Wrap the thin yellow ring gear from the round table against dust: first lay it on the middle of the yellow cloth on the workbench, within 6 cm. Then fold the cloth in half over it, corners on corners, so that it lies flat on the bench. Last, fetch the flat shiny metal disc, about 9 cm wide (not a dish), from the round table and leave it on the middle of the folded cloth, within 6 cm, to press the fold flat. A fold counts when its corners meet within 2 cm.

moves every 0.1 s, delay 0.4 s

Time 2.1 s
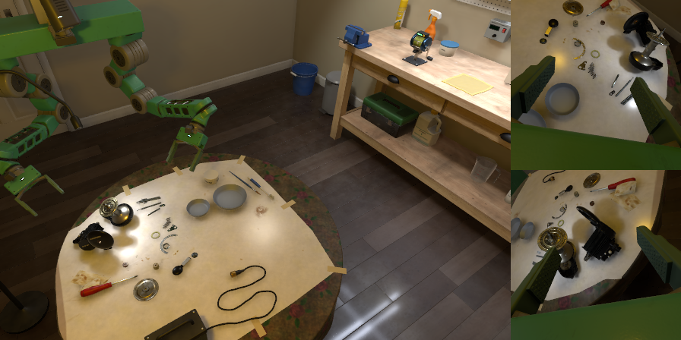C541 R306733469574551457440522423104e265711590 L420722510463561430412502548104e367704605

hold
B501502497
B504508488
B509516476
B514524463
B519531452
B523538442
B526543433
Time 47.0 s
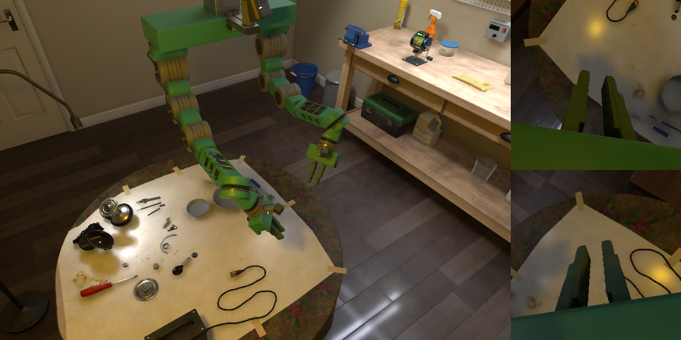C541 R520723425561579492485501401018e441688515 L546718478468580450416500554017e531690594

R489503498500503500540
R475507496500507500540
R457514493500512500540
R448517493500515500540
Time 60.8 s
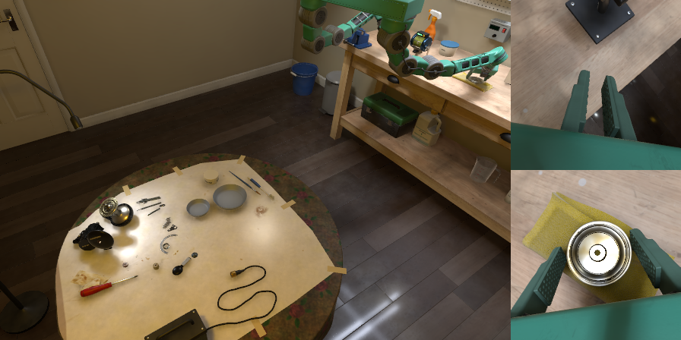C541 R823737731518580558596500470086e719694675 L719718816557580481468500405017e610690773

R500502500
R500504500
R500506500
R500506500
R500505500
R500505500
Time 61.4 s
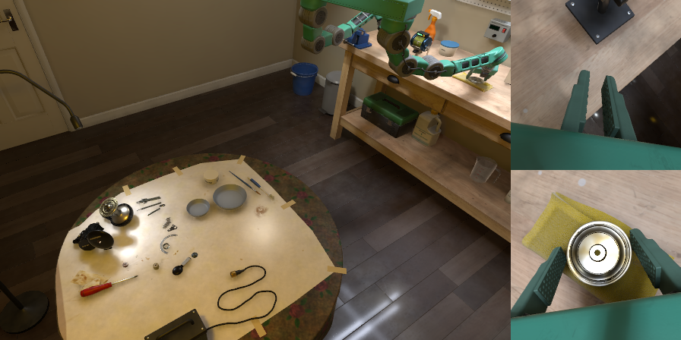C541 R823738731518580558596500470086e719694675 L719718816557580481468500405017e610690773

R500505500
R500499500
hold
hold
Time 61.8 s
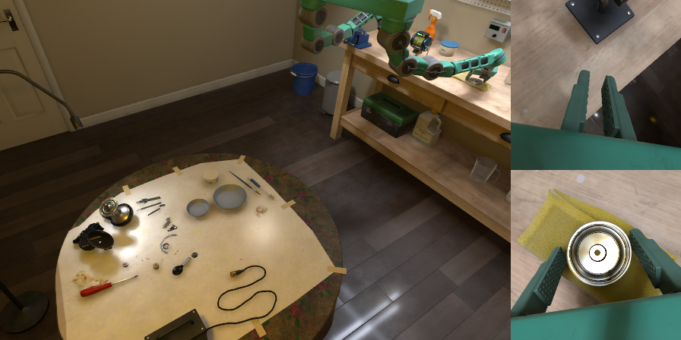C541 R823740731518580558596500470086e719695675 L719718816557580481468500405017e610690773

R499501500
hold
hold
R500500500500500500516
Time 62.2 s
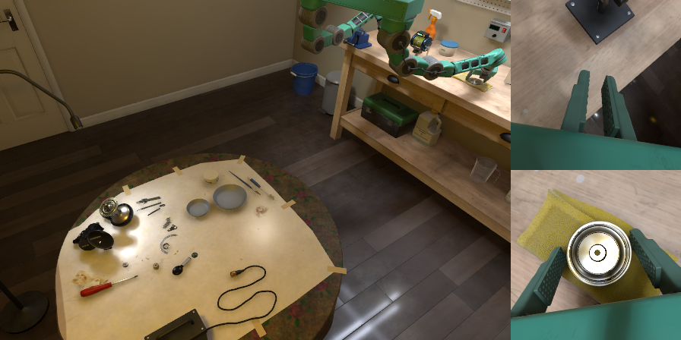C541 R823740731518580558596500470086e719694675 L719718816557580481468500405017e610690773

hold
hold
hold
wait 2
R500498499
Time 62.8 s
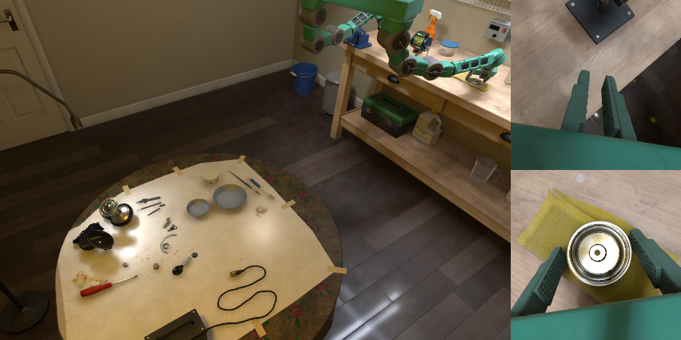C541 R823740731518580558596500470087e719695675 L719718816557580481468500405017e610690773

R500491499
R499481498
R499467496
R497458491
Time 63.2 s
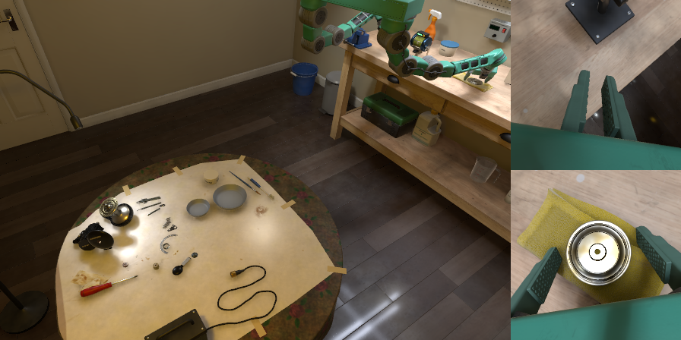C541 R822740731518580558596500470102e719695675 L719718816557580481468500405017e610690773

R495453483
R493455476
R491459471
R490462470
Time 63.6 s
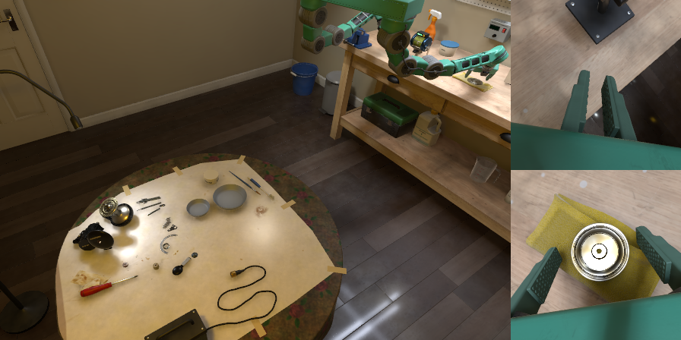C541 R822734730518580558596500470102e719693675 L719718817557580481468500405017e610690773

R491470473
R494479480
R497489489
hold
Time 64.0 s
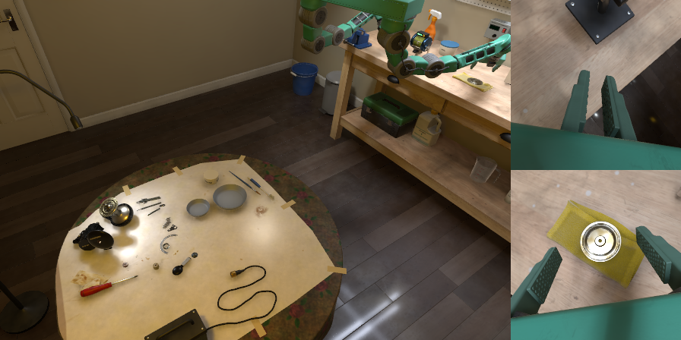C541 R820716722518580558595500470102e718690672 L719718816557580481468500405017e610690773

hold
hold
hold
hold
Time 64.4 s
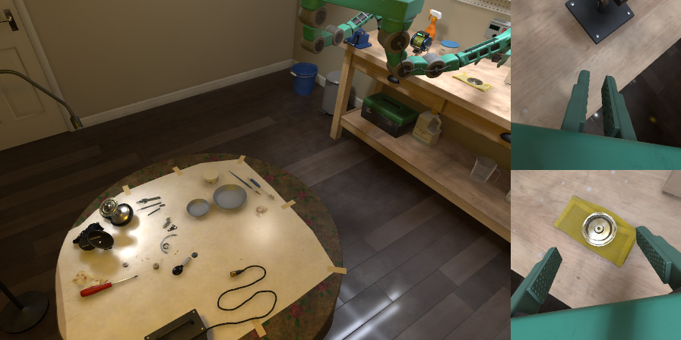C541 R817707714518580558595500470102e717688668 L719718816557580481468500405017e610690773

hold
hold
hold
hold
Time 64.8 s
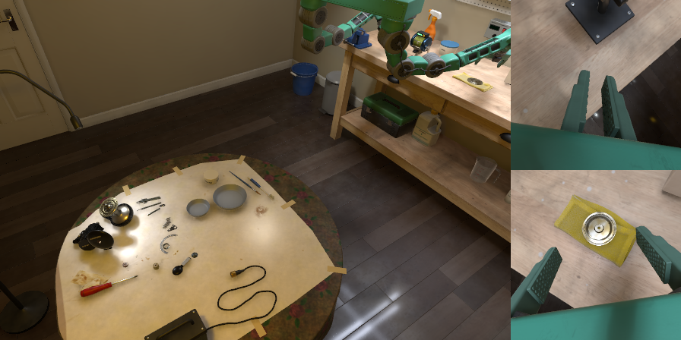C541 R817707714518580558596500470102e717688668 L719718816557580481468500405017e610690773

hold
hold
hold
hold
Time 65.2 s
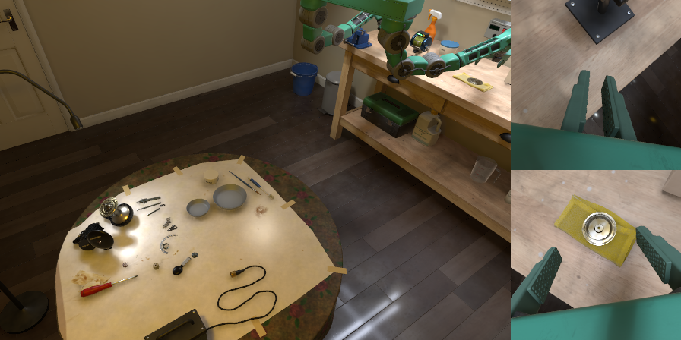C541 R817707714518580558596500470102e717688668 L719718816557580481468500405017e610690773

done
